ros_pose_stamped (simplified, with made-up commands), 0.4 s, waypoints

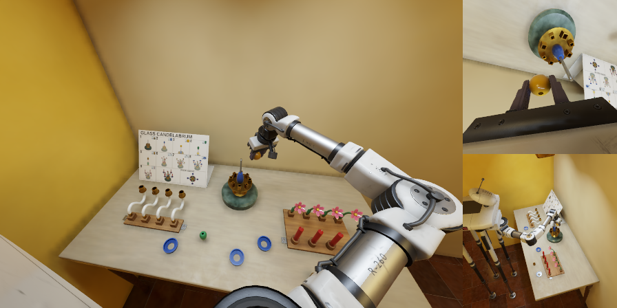R 791 128 1054, 24 24 -94, -71 70 -1, 38. Base. Camera 250 32 1483, 73 29 -62, 37 -93 0
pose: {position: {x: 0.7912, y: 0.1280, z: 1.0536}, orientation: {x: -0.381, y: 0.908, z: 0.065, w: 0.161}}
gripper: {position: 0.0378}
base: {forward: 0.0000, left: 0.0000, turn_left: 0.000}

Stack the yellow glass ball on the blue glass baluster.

pose: {position: {x: 0.7494, y: 0.1649, z: 1.0791}, orientation: {x: -0.462, y: 0.869, z: 0.082, w: 0.155}}
gripper: {position: 0.0000}
